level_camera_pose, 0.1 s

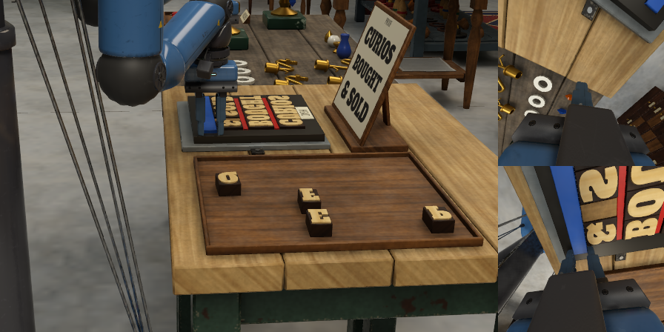R -62 496 1472, 0 100 -2, 99 0 11, 25. L -68 455 1869, 0 100 0, -91 0 -41, 0. Base. Camera 536, 1 36 93, 100 -2 0
R484624618500600498599500511025 L483614717500600500409500459000 B500500500

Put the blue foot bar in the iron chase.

R484624618500600498599500511040
